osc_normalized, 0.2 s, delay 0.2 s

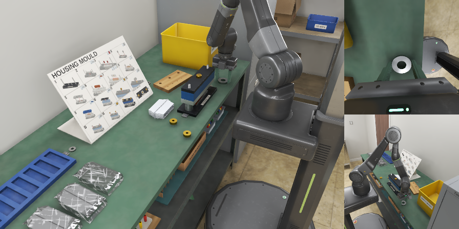R 346 -269 14, 0 0 -100, -100 1 0, 51. Base. Camera -60 1014 761, 39 -71 -59, -88 -47 -2

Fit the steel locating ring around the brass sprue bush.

[0.005, 0.025, 0.133, 0.000, 0.000, 0.000, 0.25, 0.000, 0.000, 0.000]
